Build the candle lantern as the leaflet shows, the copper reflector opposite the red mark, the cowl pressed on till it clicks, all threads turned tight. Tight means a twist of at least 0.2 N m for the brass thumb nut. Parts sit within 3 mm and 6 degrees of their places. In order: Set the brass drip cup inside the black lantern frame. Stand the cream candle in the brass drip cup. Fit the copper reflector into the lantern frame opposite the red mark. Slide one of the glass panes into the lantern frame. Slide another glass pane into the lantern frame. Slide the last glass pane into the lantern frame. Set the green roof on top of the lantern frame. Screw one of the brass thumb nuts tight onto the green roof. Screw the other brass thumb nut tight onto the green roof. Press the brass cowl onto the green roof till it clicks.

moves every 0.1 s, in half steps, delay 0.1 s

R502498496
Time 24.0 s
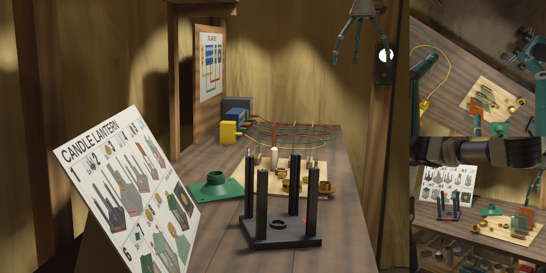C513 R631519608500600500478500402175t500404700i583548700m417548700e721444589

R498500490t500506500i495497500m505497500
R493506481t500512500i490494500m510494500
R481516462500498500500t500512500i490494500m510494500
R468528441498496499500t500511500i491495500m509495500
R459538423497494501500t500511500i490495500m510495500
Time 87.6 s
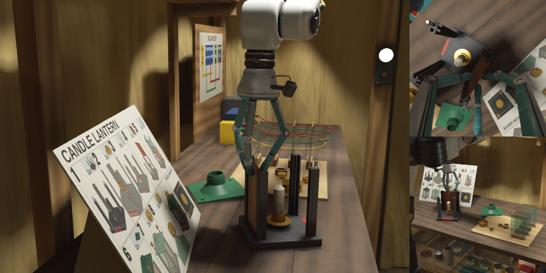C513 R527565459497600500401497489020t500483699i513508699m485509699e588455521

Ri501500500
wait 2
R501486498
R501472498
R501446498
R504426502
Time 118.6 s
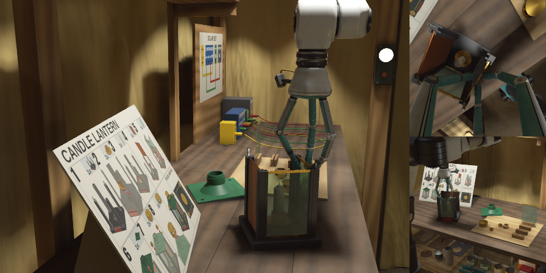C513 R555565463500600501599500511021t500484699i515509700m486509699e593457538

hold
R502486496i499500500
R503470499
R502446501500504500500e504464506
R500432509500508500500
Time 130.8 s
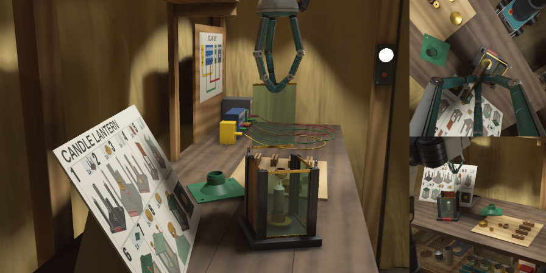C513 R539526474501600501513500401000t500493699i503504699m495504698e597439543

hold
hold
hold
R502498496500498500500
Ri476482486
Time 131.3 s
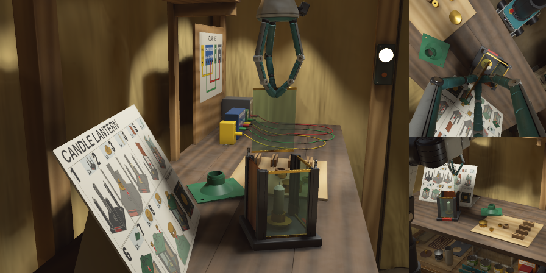C513 R539528474500600500513500401000t500493699i503504699m495504698e597440543

hold
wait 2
R502498496
R502500496
R504504497
R503508499
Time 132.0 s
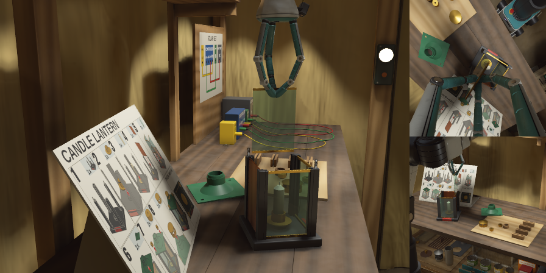C513 R539528474501600500514500401000t500493699i503503699m495504698e597440543

R503508499
R501510498
R502510496
R502510496
R504508497
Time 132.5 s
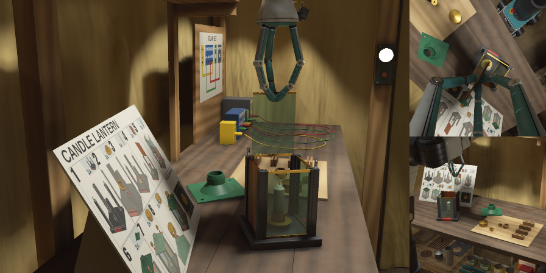C513 R539531474501600500514500401000t500493699i503503699m495504698e597441543

hold
hold
hold
R502508496
R502524496502498501500e495512496
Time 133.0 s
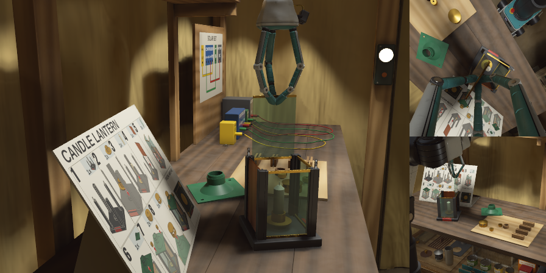C513 R539532474501600500514500401000t500493699i503503699m495504698e597442543

R502550496e493520492
R500572496
R501590498
R501598498
R501598498
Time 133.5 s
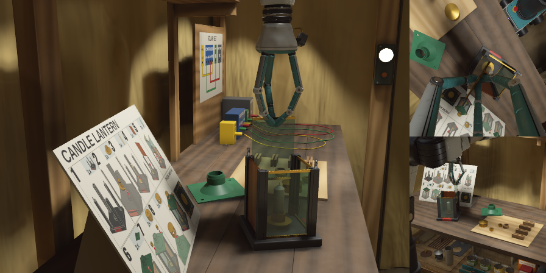C513 R539546474501600501515501401000t500493699i503503699m495504698e595448542

R502590496e492548489
R504568497
R502546496
R503530499
R504522497t500515494i482486490m518489491
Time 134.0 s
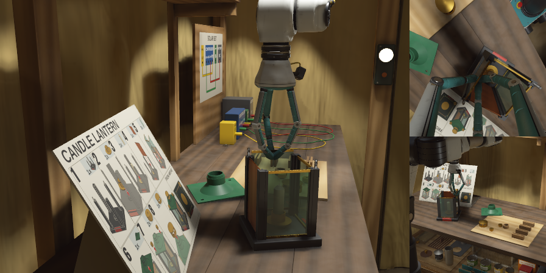C513 R539563474500600501515501401000t500493699i503503699m495504698e594457539

R501512498t500505498i494495497m506496497
R501504498t500499500i501500500m499500500
Rt500499500i501501500m499501500
Rt500499500i501501500m499501500
Rt500498500i502501500m498501500
Rt500495500i507503500m495502500
Rt500493500i510504500m494502501
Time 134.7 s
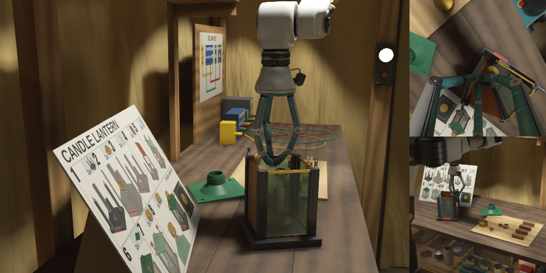C513 R539565474500600501515501401005t500490699i506505699m493505698e594459539

Rt500496500i507502500m495502501
hold
Rm498501500
hold
Rt500499500
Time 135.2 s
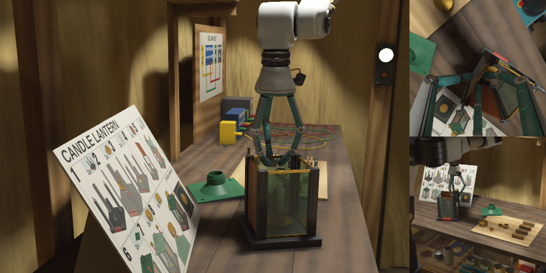C513 R539565474500600501515501401019t500484699i514508699m487508699e594459539

hold
hold
R502486496
R502472496
R501444498
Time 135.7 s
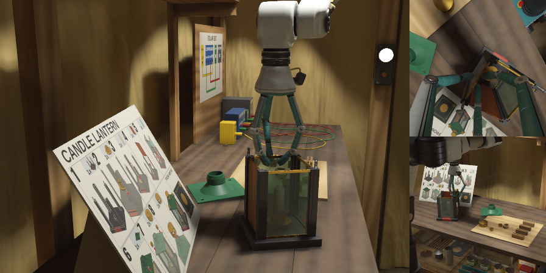C513 R539564474500600501515501401020t500483699i514508699m486508699e594459539

R500424500t500496500i503502500m496502500
R494418513t500491500i508505500m491505500
R486430529501500498500t500486500i512507500m487507500
R470460554502502496500t500484500i515508500m486508500e511480519
R458492580t500488500i511506500m490506500e507498517
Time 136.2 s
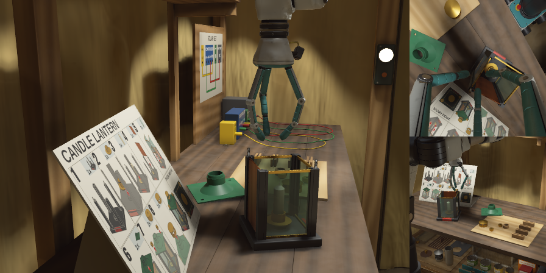C513 R538550477500600501515501401045t500471699i524514699m475514699e595452542

R451524594502502496500e506518516
R451546598500500496500e506536516
R453558597500500496500e502542510
R453564595502500496500
R453568593
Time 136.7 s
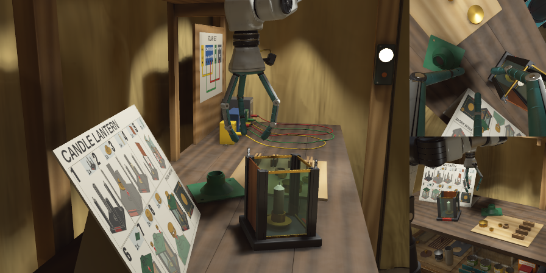C513 R527557498504600501514501401063t500462699i533519699m468519699e597455546

R450566591504500497500
R448566590
R447566588501502498500
R450564578501502498500
R457560568e480564417
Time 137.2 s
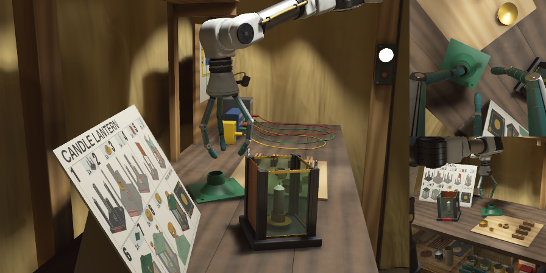C513 R515572518507600502513501401063t500462699i533519699m468519699e595468541

R472550544
R487536523
R498522508
hold
R503500499
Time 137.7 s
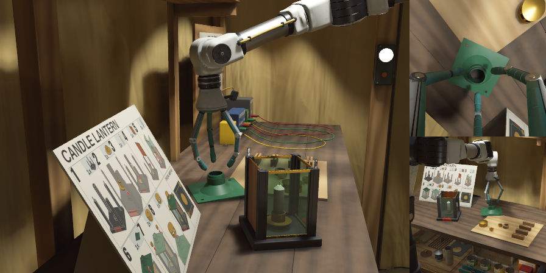C513 R510582526508600502513501401063t500462699i533519699m468519699e592478528

R504496497502500501500
hold
R504498497
R504504497
R504516495
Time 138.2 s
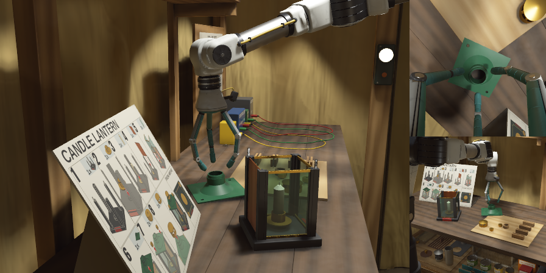C513 R510582526507600503513502401063t500462699i533519699m468519699e592478528

R505530494
R504540495t500502500i498499500m502499500
R501536494502498501500t500504500i496498500m504498500
R507528495e495548404
R512516494t500504500i496498500m504498500e499536428
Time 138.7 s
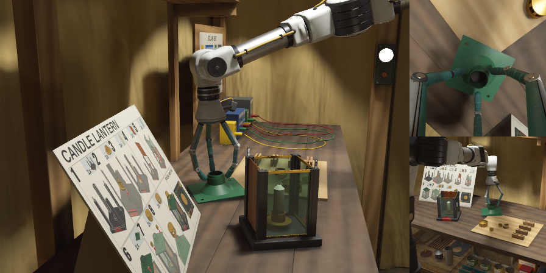C513 R509589526507600502514501401057t500465699i530517699m470517699e592485519

Rt500504500i496498500m504498500e501522465
R511500501t500504500i496498500m504498500
Rt500504500i496498500m504497500
Rt500499500i496498500m504497500
Rt500504500i495496499m505496499
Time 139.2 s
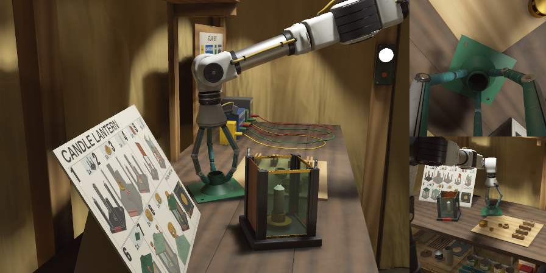C513 R510591526507600503514502401047t500470699i526516699m475515699e592489508

Rt500515496i482489494m518489494
Rt500525492i470482488m531483488
R508496497500500500500t500527491i466480486m535480486
Rm534480486
hold
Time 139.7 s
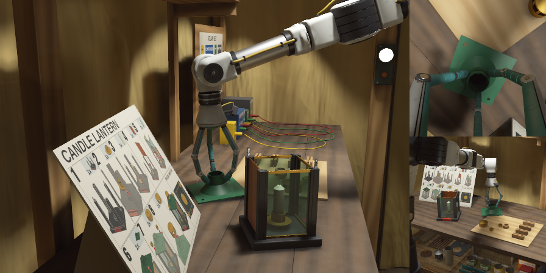C513 R510592526507600503514502401043t500472698i524515699m477514699e592489508

R508494497t500524493e498500504
R508492497e496500498
hold
hold
hold
hold
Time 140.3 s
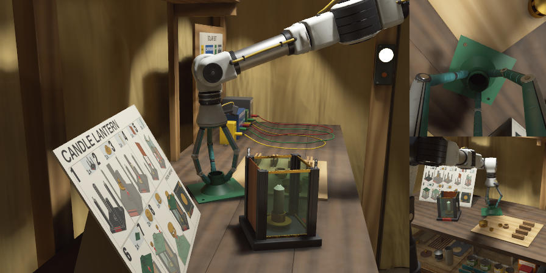C513 R510592526508600503514502401043t500472698i524515699m477514699e592489507

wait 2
Re496492513
hold
Re495486520
Re496484527
Ri466481486m534481486
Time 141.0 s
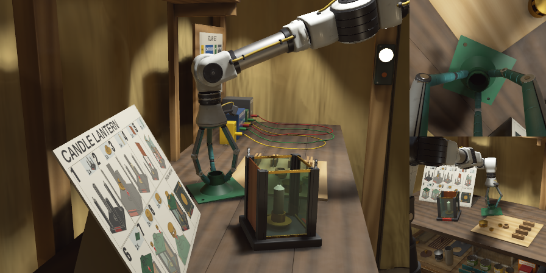C513 R510592525507600503514502401043t500472698i524515699m477514699e591488507

R506488496e497474530
R507476495e492446554
R514464493500502500500e493418579
R529452490500506500500e498402597
R541444480500510500500e506408594
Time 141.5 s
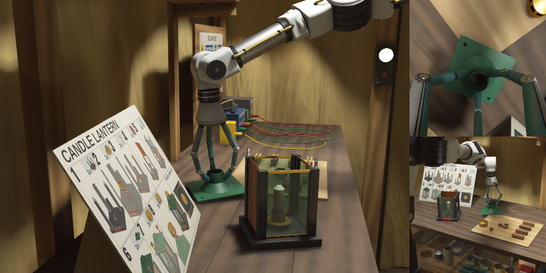C513 R510589525507600503514502401043t500473698i524515699m477515699e590479517

R555438464500514500500e515408589
R572434450500520500500e527412593
R584428440499526502500e535422594
R585418434501532503500e538438587
R572406432501538503500e532440562
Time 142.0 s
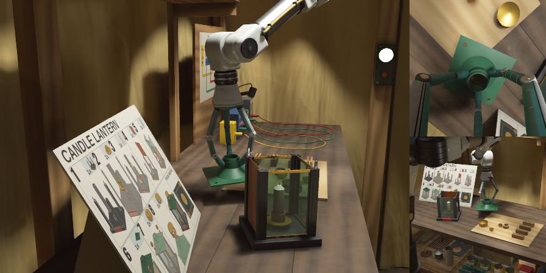C513 R522577519507600503501503400043t500473698i524515699m477515699e594457539

R551396431501542503500e524436534
R531390435501546503500e511430505
R517392437502546501500e507432490
R511404439500548500500e502440481
R509420440500546500500i465481486m535481486
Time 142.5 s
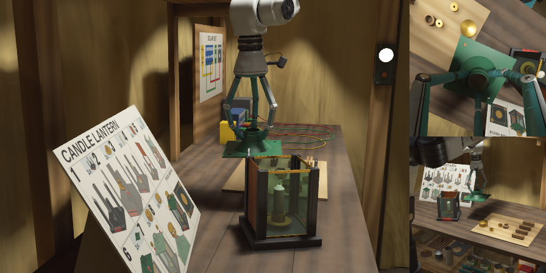C513 R532555505504600503470504405043t500473698i524515699m477515699e599441547

R511438441502546501500
R511454441501546503500
R512466442501546503500
R515478441501548503500
R515486441501546503500e491480467
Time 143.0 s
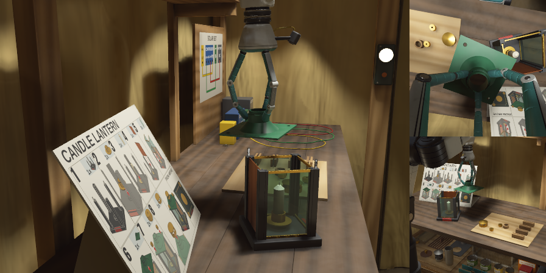C513 R534543493504600502439504421043t500473698i524515699m477515699e599431541

R515490441501546503500e490482464
R515494441499546502500e490484464
R516494439499548502500
R516494439499548502500
R515496441501546503500
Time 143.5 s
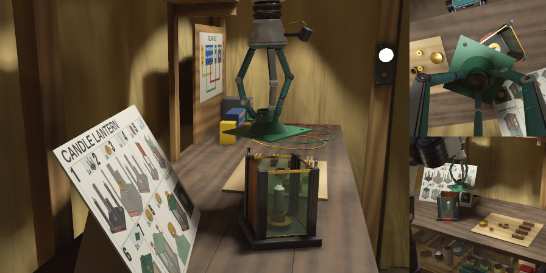C513 R537541480503600501415503448043t500473698i524515699m477515699e597427533

R516496439501546503500
R517496442501546503500i464482486e494484457
R517500442499546502500e493486455
R517508442498546504500
R513518451499538502500
